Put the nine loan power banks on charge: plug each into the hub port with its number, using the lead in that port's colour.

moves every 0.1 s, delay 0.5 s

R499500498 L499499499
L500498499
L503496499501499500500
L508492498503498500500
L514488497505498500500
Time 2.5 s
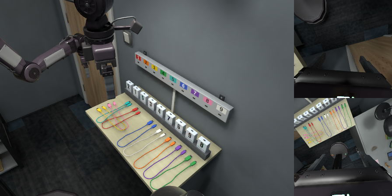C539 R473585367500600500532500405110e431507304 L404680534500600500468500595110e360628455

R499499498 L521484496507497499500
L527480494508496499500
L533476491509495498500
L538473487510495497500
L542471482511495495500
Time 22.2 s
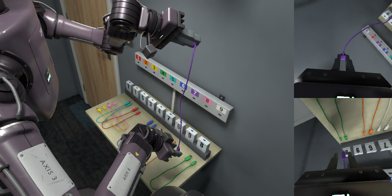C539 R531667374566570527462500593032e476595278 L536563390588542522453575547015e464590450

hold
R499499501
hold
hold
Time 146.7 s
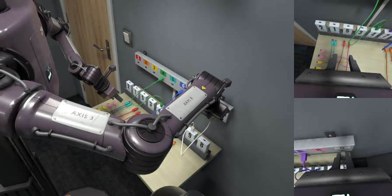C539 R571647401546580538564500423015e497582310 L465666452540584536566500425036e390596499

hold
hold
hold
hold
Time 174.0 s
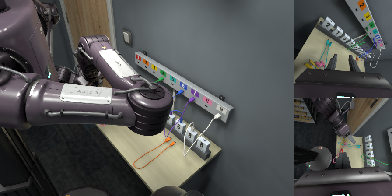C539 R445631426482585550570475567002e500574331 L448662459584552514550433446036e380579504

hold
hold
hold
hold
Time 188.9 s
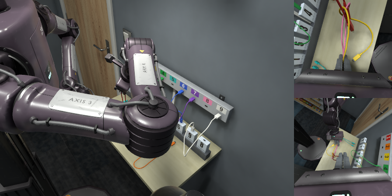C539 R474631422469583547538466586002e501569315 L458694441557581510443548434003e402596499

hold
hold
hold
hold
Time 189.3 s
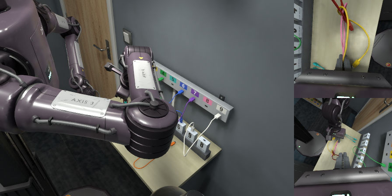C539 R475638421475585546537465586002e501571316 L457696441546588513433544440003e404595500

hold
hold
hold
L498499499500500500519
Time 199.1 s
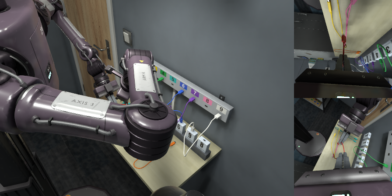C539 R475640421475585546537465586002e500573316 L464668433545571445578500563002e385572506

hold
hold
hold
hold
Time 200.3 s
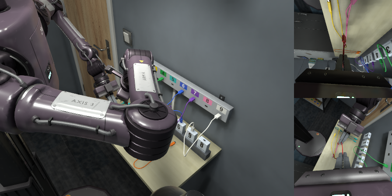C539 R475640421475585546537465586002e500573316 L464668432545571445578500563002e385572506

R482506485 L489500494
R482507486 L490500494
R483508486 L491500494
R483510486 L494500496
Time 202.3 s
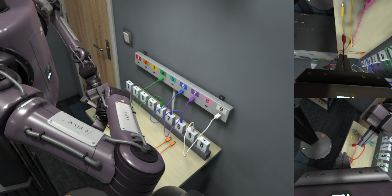C539 R453662403475585546537465586002e494585302 L455669428545571445578500563002e383570506

R531503489493515505500 L525495498496505502500
R536504488492517506500 L528495498497504502500
R536506488492518507500 L529498499500503502500
R536509489491519507500e502495500 L528504499505501502500
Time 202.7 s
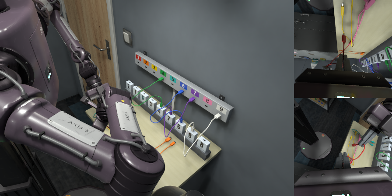C539 R455662402475586545540467586002e494585301 L457668428544570444578501563002e384571506

R535513491490519506500e504497506 L526511500511498501500e524518496
R534516493490519505500e504501512 L524516501515495500500
R531520495490519505500 L522520501518493499500
R530523497490519505500 L519521498517493499500
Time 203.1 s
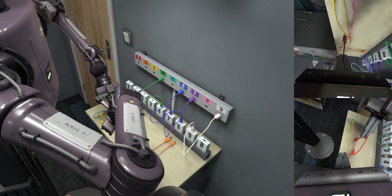C539 R469664398477588541561480577002e493583298 L468667428539569439581506558002e390578506

R529523497490520505500 L516521496513494499500
R527523496491519504500 L513520493509496499500
R523523495492518504500 L510520490507497500500
R519522494494517504500 L508519489506497501500
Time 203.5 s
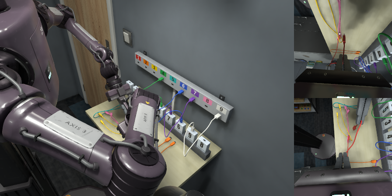C539 R485670395480592534582497557002e495583302 L480672428540579453579497562002e400587504

R516521494495516504500 L508519489505497500500
R514521493496515504500 L509518489505497500500
R514521493496515503500 L509518489505497500500
R513519494496514503500 L508517490504497500500e517513485
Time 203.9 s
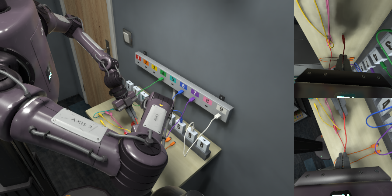C539 R496679394481594527594509534002e495586308 L487681427544585470574485566002e407594500

R511516495496512503500 L506515492504497500500
R507511496498508502520 L504509494503498500520
R502504498499504500500 L501503497
hold
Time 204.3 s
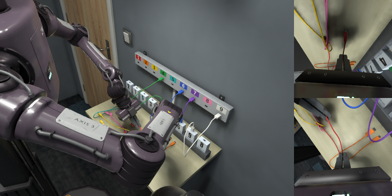C539 R504689392481595524598517509002e494591312 L491689422544587479571480567002e414602494

R499499499500500500500
hold
R499499500
hold
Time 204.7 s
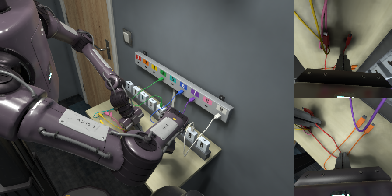C539 R509697390481596522597522490002e493595316 L495696419545588486568476569003e419607488

hold
R499495498 L498495500
R499487496 L496488501
R499477494 L493479503
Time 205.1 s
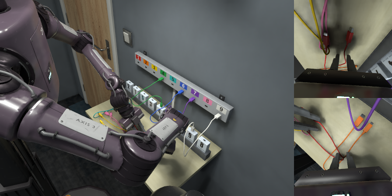C539 R509697390481596522597522489022e493595316 L494696419545588486568476569022e419607488

R499468492e505483486 L490471504
R498463489501500501500 L484469507501501501500
R495460486502500502500 L475474513502501504500
R493458483503500503500 L466483518503501507500
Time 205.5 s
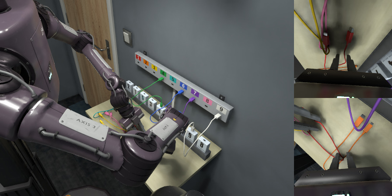C539 R509695389481596522597522489022e493594314 L494695419545588486568476569022e418606489

R491457481504500503500 L460492521504501508500
R490459480505500504500 L457498523504501509500
R489462481505499504500 L455500524504501510500
R492467485504499503500 L457500523504502510500
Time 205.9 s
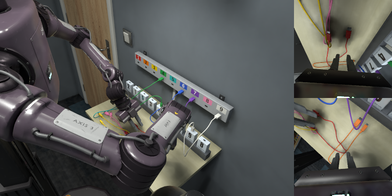C539 R509681386480595523597523489022e494586305 L488683422543589486569477568022e414601495

R494475489502500503500e496488487 L460499521504502509500e489483508
R496485493501500502500 L467499518503501508500
R498494497 L476500514502500506500
L485501509502500504500
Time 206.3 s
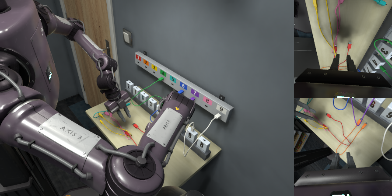C539 R505663377476593529596528491022e491580291 L471680431532594491573482566022e405593500

L493500503
hold
hold
hold
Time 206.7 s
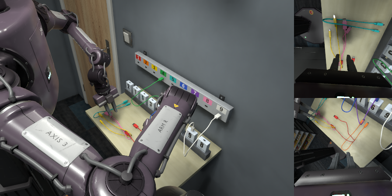C539 R503654373473591532595531492022e489576286 L455679440520598495576488564022e400587504

hold
R499499500
R499499501 L499500500
hold
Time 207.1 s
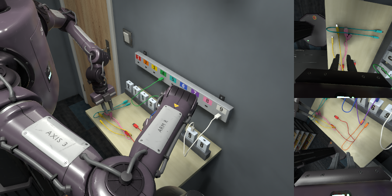C539 R503654373473591532595531492022e489576286 L453679442517598496576489564022e399587504

hold
R499500499
hold
L496503501498499500493
L491510504495495500500
L485518508492491500500
L481525510490488500500
L484528509492490499500
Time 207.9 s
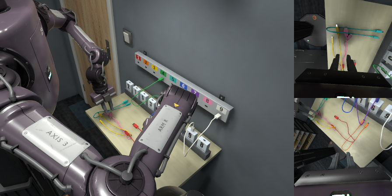C539 R503654374473591532595531492022e489576287 L453680442517598496576489564022e399587504

L491526505496495499500
L497522502498498500500
L499519500
L500512499
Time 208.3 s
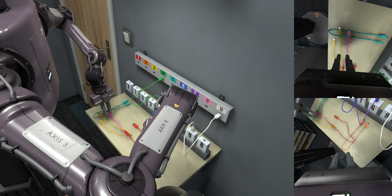C539 R503654373473591532595531492022e489577286 L449685444517598489570495571015e392582505

L499505499
hold
hold
L499499499500500500485
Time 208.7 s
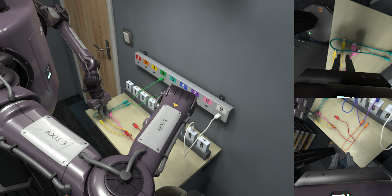C539 R503654374473591532595531492022e489577287 L445697447519597484564500577015e391585504

hold
hold
hold
hold
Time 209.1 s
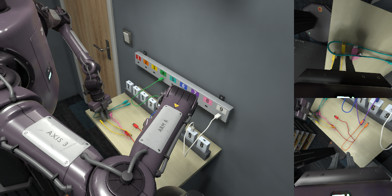C539 R503654374473591532595531492022e489576286 L445699446519597484564500577015e391586504

hold
hold
L499500500
hold
hold
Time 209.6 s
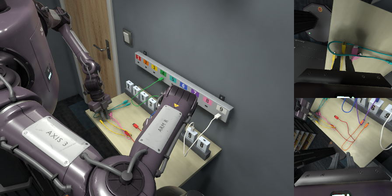C539 R503654374473591532595531492022e489577287 L445699446519597484564500577003e391586504

hold
L504494494
L510488490
L514484488
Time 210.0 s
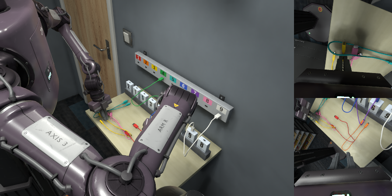C539 R503654374473591532595531492022e489577287 L445699446519597484564500577002e391586504

L516481489501501500500
L519477493500503500500
L521475499500505500500
L525480506500506500500
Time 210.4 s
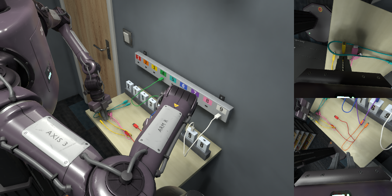C539 R503654374473591532595531492022e489577287 L447697445519597484564500577002e392586504

L529488511500508500500
L531497515500509500500
L531503517500509500500e521504497
L527510515500508500500
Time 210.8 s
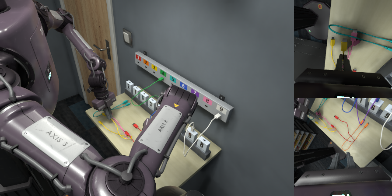C539 R503654373473591532595531492022e489577287 L455689442518597484567500575002e397587504

L523515510501506500500
L516520505501504499500
L510522501500503499500
L506521499500502500500
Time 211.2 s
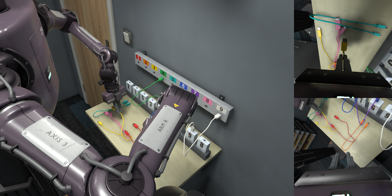C539 R503654374473591532595531492022e489577287 L468685447516597482575500566002e404588503

L504517499500502500516
L502509500
L500502500
hold
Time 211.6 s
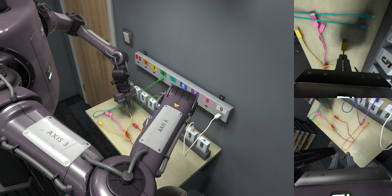C539 R504654374473591532595531492022e489577286 L477692451514597481581500559002e410593500

hold
hold
L499498499
L496491499
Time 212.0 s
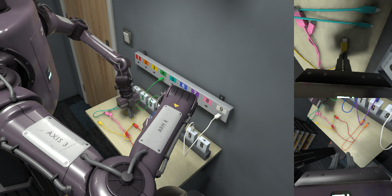C539 R503654373473591532595531492022e489577286 L479698451514597480582500557005e412595498

L493483499
L488473498
L485464497
L484461497
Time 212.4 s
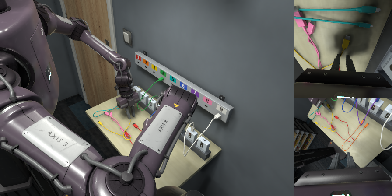C539 R503654373473591532595531492022e489577286 L479698451514597480582500557018e412595498

L484463497
L487471497
L491480498
L496489499
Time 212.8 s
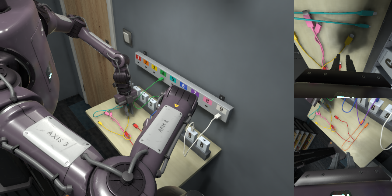C539 R503654374473591532595531492022e489577286 L475689450514597480582500557018e407590502

L498496499
hold
hold
hold
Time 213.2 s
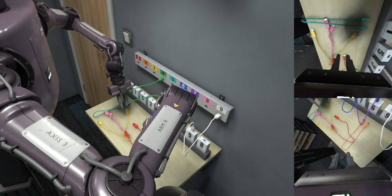C539 R503654373473591532595531492022e489577286 L470676449514597481582499558018e403584504

R494502506502498499496 L497496506501500495518
R488507513504496497500 L494492514502500489500
R481511522506494494500 L489487523502500483500
R476514529508492492500 L486484528503500479500
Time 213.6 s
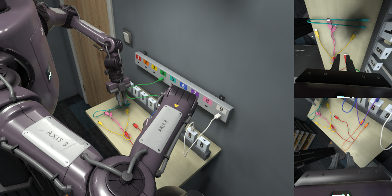C539 R503654374473591532595531492022e489577286 L469673449514597480582500557018e402583505

R473516532509491491500 L486483528504500476500
R474517532509491491500 L488485524505500476500
R475518531509491491500e501515513 L490487517507499476500
R476518531509491491500 L491491507509498477500
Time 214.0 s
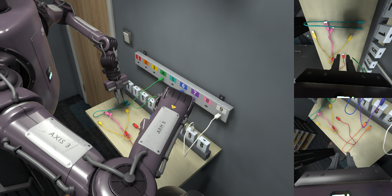C539 R499657379475590535596527499022e489579287 L467670455528594482581487557032e390574507

R477517531508491490500 L491495500509497478500
R474518534508491490500 L491497495509496479500
R471520540508491489500 L490499492510496479500
R473521543505493490500e501522537 L491501491509496483500
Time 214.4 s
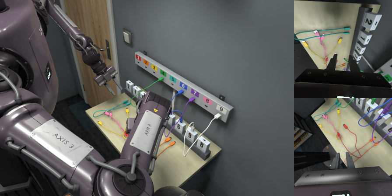C539 R488665394481588544598513516018e489586292 L461664465559580490571455555036e376555505

R479520545501497492500e502519547 L493501492507497488500
R488519546496502496500 L497500494504498493500
R495519545491506499500 L499499497501499497500
R502516543487510501500 L500499498
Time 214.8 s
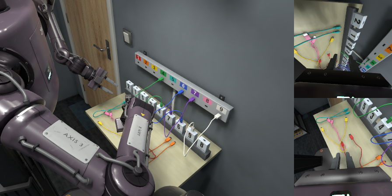C539 R478672407487585551596498528018e489593298 L458663465579562501553432550036e377561506

R507514541484514503500
R507514537485514503500
R505516531487513502500
R503518519491509501500
